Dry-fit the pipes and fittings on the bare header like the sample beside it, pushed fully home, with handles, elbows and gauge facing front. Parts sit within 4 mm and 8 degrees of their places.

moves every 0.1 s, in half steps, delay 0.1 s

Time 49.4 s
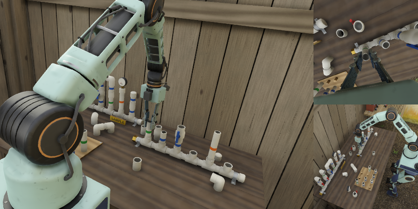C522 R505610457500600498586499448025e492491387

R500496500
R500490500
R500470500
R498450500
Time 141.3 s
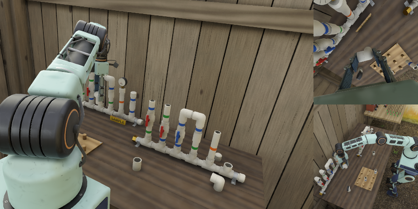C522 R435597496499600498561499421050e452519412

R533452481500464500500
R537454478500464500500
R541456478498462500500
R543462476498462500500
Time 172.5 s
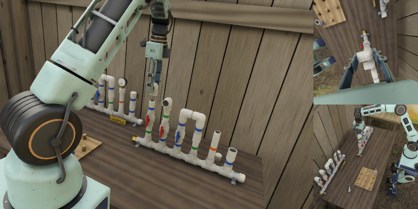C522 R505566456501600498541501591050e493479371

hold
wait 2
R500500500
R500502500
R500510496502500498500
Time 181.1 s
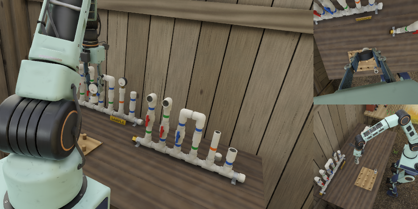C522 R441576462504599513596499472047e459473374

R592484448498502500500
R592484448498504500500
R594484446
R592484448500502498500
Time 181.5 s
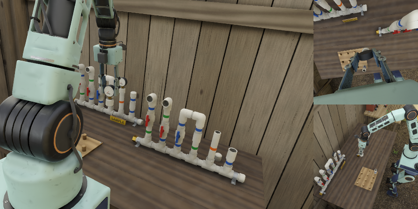C522 R462572450505599513595499469047e465466362

R594482452500504498500
R596482454
R596484458498504500500
R598486460
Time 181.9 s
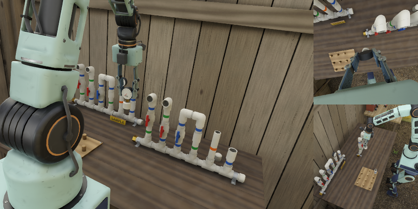C522 R482568439505599513595499468047e467463351

R601484464500502498500
R603484468500504498500
R603484474
R605484478498504500500
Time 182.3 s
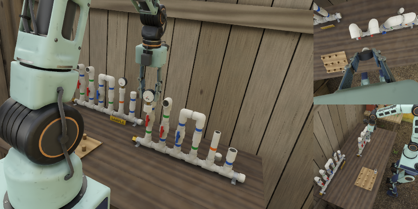C522 R504565431505599513594499465047e470462347

R607484482
R607484486500502498500
R604486492500504498500
R606486496
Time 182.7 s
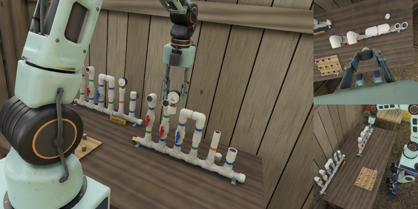C522 R528561427505599512593500464047e477464350

R608486498500502498500
R610488497502504498500
R608496502e565532523
R604508504500502498500
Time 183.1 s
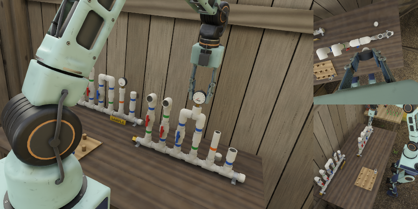C522 R551559426506599512592499461047e488469356

R590534504
R572552505
R546556502
R518546501
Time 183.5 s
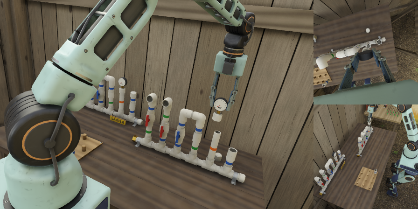C522 R571565427506599511592499460047e502479362

R502530500
R498516500
R500508500
hold
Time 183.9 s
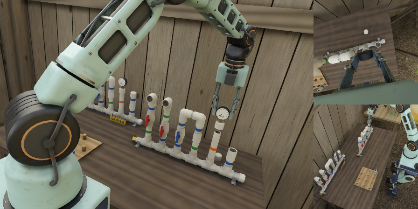C522 R574572427507599512592499460047e505481363

hold
hold
R500512502500502500500
R502524504
R502528504
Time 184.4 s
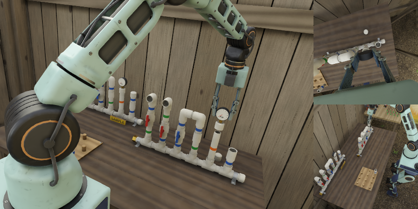C522 R574574427507599512591499460047e505481363

R500526502
R498526500
R500526500
R500522500
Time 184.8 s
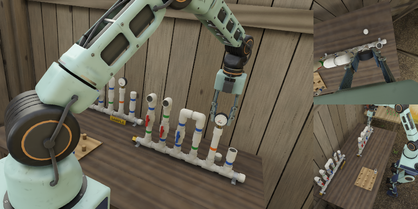C522 R574580428507599512591499459047e506483365

R500514500
R500506500
R500506500498500502500
hold
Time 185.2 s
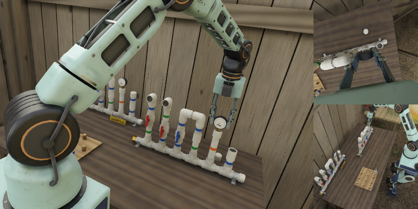C522 R574582428507599512591499459047e507483365

hold
hold
R498504500500500500516
R498502500
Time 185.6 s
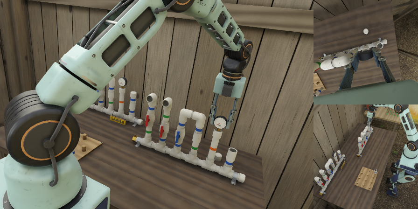C522 R574582428506599512591499459048e507484365

R500496500
R500492500
R500490500
R500474500
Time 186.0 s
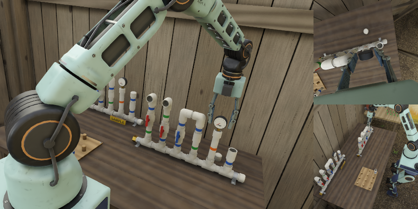C522 R574582428506599511591499459064e507483365

R500454500
R496446498
R488452498
R462464498
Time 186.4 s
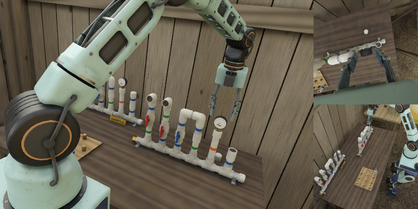C522 R573572427506599512591499459064e505481364

R432478495
R408492494498500500500
R398500492496500502497
R398504490
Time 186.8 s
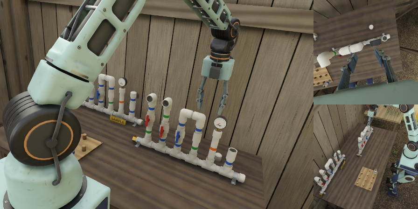C522 R557568426507599511591498460063e495474360

R398504490498500502496
R394502492496500502500
R396502492496500502496
R396504492496500502500
